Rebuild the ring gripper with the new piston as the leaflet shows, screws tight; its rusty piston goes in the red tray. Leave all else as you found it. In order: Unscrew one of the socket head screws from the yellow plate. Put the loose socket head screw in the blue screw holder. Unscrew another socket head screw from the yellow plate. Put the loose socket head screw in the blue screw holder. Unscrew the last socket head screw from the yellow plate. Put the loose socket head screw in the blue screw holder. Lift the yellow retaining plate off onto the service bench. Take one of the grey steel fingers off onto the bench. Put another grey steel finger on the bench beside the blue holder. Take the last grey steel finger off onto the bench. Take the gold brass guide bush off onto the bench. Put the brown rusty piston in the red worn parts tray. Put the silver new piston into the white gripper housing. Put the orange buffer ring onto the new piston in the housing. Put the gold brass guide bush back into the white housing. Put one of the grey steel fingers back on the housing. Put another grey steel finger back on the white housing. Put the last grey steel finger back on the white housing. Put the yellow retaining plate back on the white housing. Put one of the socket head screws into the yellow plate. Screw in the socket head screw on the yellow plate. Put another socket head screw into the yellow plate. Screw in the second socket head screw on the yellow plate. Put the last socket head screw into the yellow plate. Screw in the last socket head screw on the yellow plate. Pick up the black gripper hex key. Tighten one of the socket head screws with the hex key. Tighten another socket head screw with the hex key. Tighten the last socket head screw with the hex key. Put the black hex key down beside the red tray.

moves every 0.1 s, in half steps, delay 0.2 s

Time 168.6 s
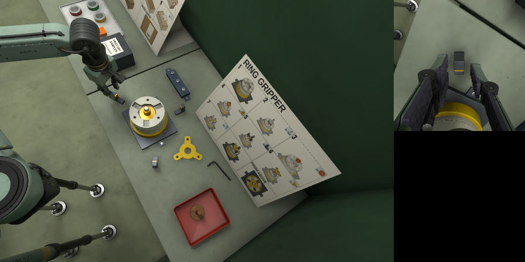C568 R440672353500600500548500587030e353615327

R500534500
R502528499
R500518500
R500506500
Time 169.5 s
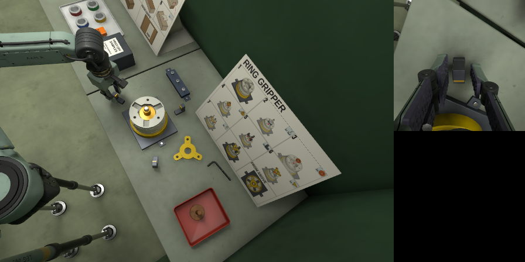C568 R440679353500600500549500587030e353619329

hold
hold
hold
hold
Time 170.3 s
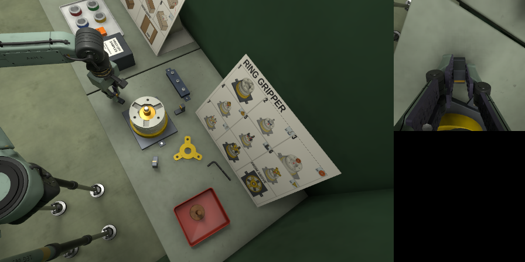C568 R440679353500600500549500587016e353619329

R500426500e506462490
R502414499e508462490
R506410494e515466494
R518418487e523488512
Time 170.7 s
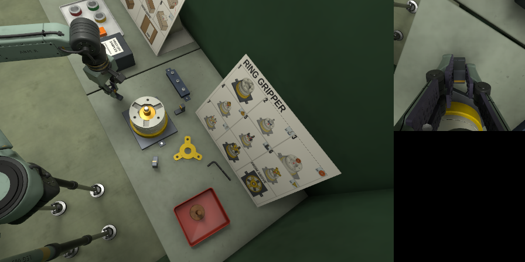C568 R440667353500600500549500587016e354612327

R540432469e538490524
R563450454e553486531
R578466443e567490539
R580480439e571492537
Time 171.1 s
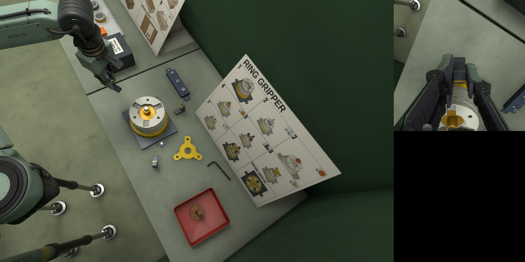C568 R448649347500600500549500587016e361608331

R566496450e560500532
R544508465499498498500e541506522
R524522481
R511530491
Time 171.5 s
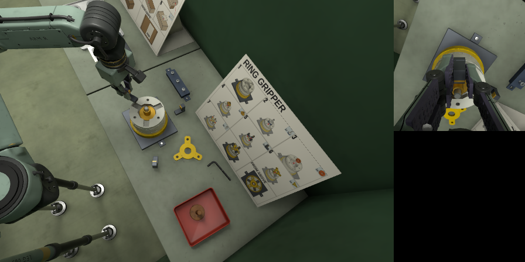C568 R461647337499600500549500587016e374608337

R503522498
hold
R500500500
hold
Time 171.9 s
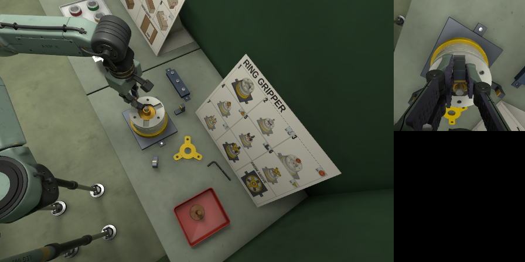C568 R463652335500600500548500588016e375610338

hold
R500502500
R500504500
R500508500
R500510500
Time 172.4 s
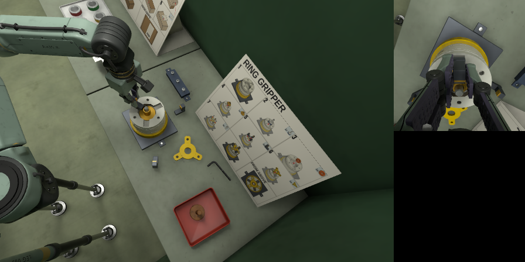C568 R463653335500600500548500588016e375610339

R500512500
R499512498
R500510500
R500510500500502500500
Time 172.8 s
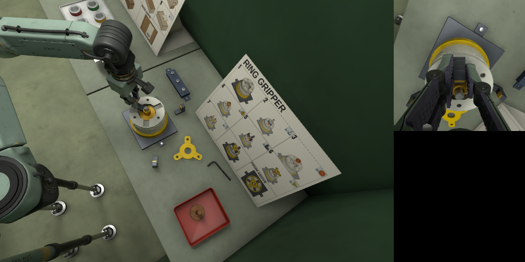C568 R463655335500600500548500588016e375611339

R500508500
R500508500
hold
R500504500
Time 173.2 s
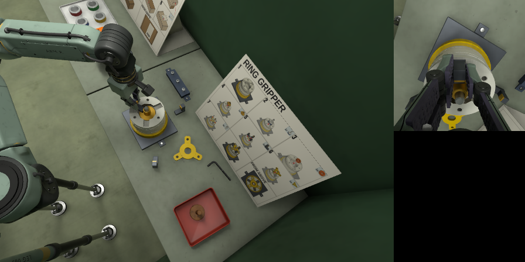C568 R463657335500600500549500587016e374612339

R500500500
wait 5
R500500500500500500512
hold
hold
hold
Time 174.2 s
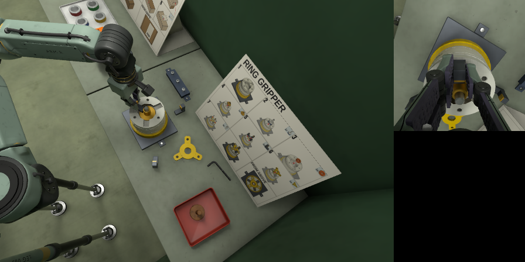C568 R463657335500600500549500587019e374612339

hold
hold
R500486500
R500462500
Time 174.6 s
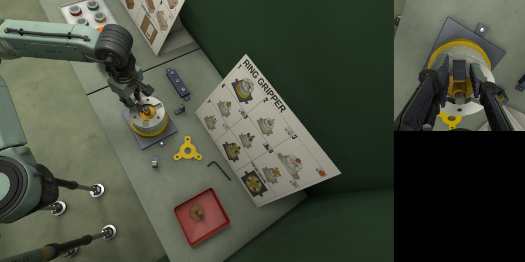C568 R463657335500600500549500587028e374612339

R508450502500512500500
R524460505500534500500
R543478510501562502500
R562498515501588502500e573526534
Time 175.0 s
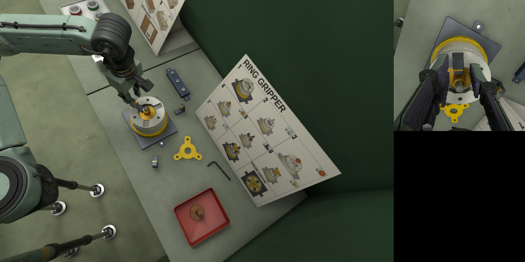C568 R466648336501600500559500581028e378610340

R573512517500604500500e575514525
R575516516500608500500e571510518
R575514516502610499500e574520519
R575514516501610497500e569506511
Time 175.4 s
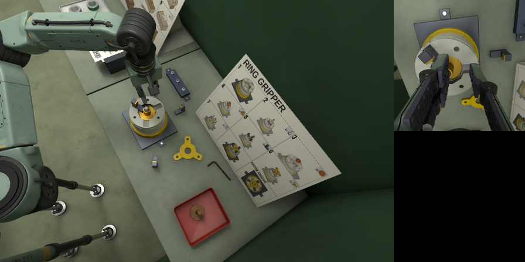C568 R480649339499600499598501521028e394614346

R575516516502612499500e567506507
R570518517502612499500e565508504
R562528515502602499500e554506501
R551540512501580497500e539514503
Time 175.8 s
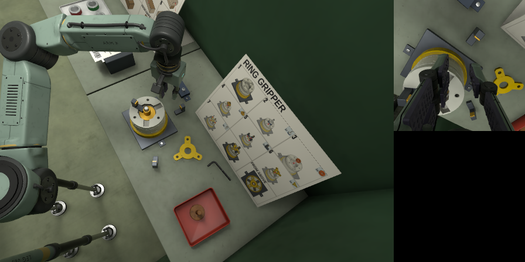C568 R496653342499600500582500443028e409616347

R537552508501554497500e527528507
R522566506502524499500e512536509
R509566504e501534509
R503554501e492526507
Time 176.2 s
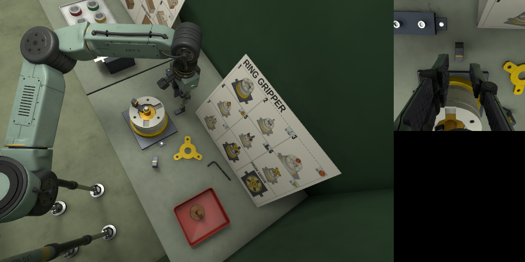C568 R504664344499600500551500414028e416621349

R500534500
R500514500
hold
hold
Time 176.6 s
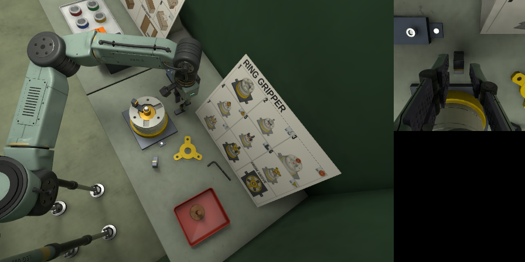C568 R505671344500600500552500414028e416625349

hold
R500516500
R500532500500498500500
R498536501
R498530501
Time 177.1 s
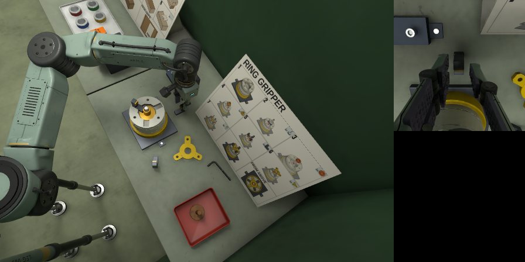C568 R504674344500600500552500414028e415627350

R500516500500498500500
hold
R500500500
hold
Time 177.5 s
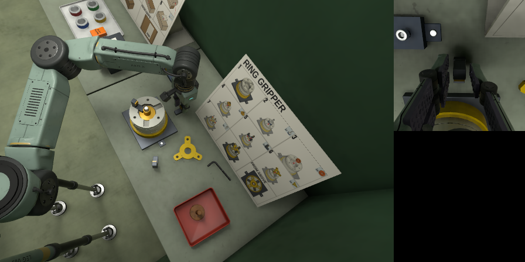C568 R504679344500600500553500415028e415629350

R500500500500500500472
hold
hold
hold
hold
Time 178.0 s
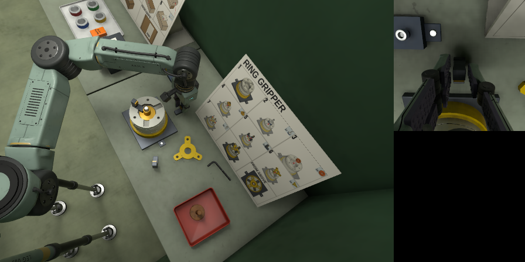C568 R504679344500600500553500415016e415629350

hold
hold
hold
R500496500
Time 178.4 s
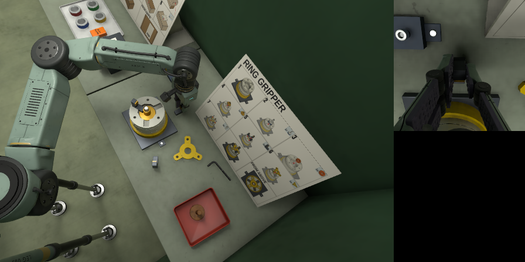C568 R504679344500600500553500415016e415629350

R500478500
R500454500e501472495
R500434500e502462492
R500420500e508460490
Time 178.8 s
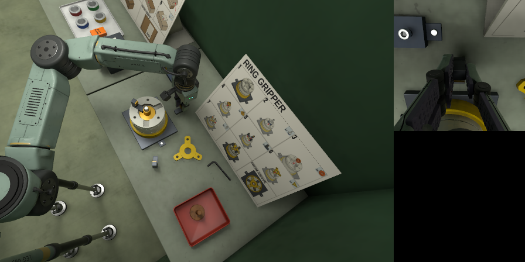C568 R504674344500600500553500415016e415627350

R496418498e503458489
R488420495
R470428488
R451438480500502500500
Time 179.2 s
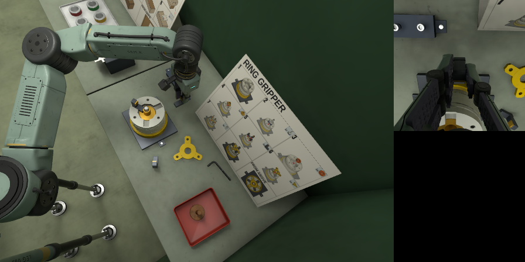C568 R503657344500600500553500415016e415618348

R434456471e443480494
R425472467498502501500e432488496
R434492471e441498498
R454510481
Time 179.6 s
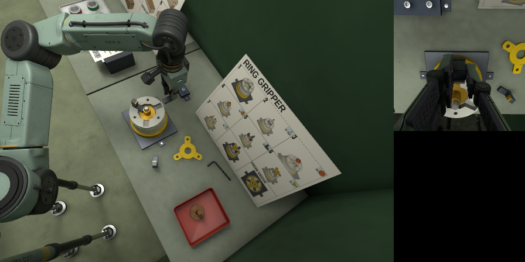C568 R490647338501600501552500415016e404614346

R475524489
R488530495
R496522498
hold
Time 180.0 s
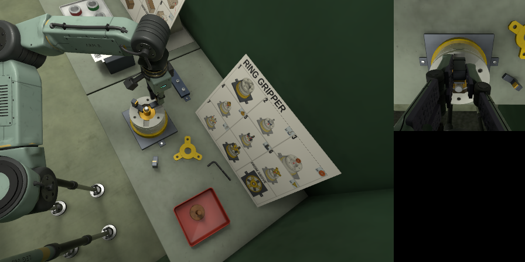C568 R484651336500600500552500414016e398616347

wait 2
R500500500500502500500
R501504502
R501508502
R500510500
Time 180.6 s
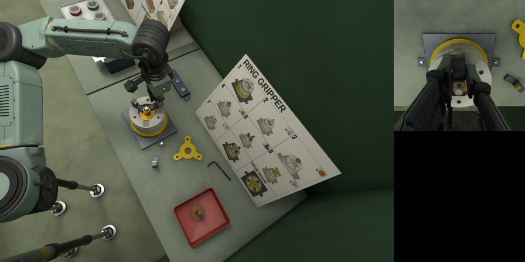C568 R483652335500600500551500414016e398617347

R500510500
R500510500
R500510500
R500512500
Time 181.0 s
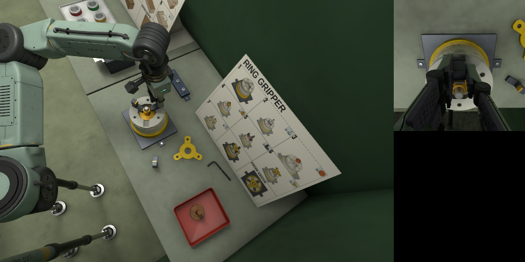C568 R484654336500600500551500414016e398618348

R500510500
R500508500
R500506500
hold
